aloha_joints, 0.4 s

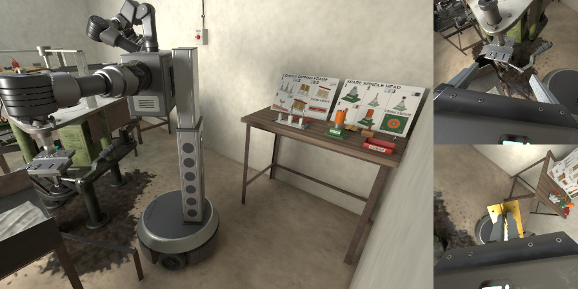R joints 120 -21 74 124 50 64 38, 229 -477 1194, -58 -18 -79, -81 6 58, 8. L joints 118 81 -119 130 -36 5 -118, 474 310 1008, 47 -61 -64, -88 -31 -36, 110. Torso joints 689. Base. Camera -327 1132 1330, 5 -90 -44, -100 -6 0
[2.067, 1.409, -2.080, 2.261, -0.627, 0.089, -2.064, 1.00, 2.089, -0.367, 1.286, 2.160, 0.881, 1.112, 0.666, 0.07, 0.689, 0.000, 0.000, 0.000]

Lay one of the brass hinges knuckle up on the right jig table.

[2.066, 1.407, -2.081, 2.262, -0.625, 0.086, -2.063, 1.00, 1.876, -0.305, 0.822, 2.087, 0.912, 1.456, 0.846, 0.00, 0.690, 0.000, 0.000, 0.000]
